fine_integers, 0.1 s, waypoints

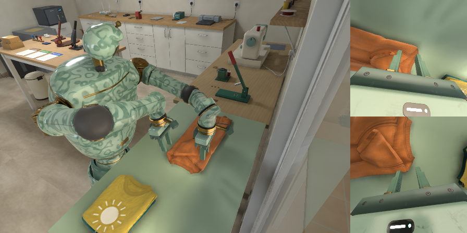R 425 2 884, 20 1 -98, 7 -100 1, 37. L 587 35 885, 1 -3 -100, 7 -100 3, 36. Base. Camera 791 -499 1492, -43 68 -59, 86 51 -4
42461,181,88422,31231,1086,3106,3743,58655,3542,88549,31069,1082,111,3591,0,0,0

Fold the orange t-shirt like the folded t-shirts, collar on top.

42297,1566,87263,31271,115,3353,3743,58014,1582,87382,31336,136,-98,3591,-9,11,2
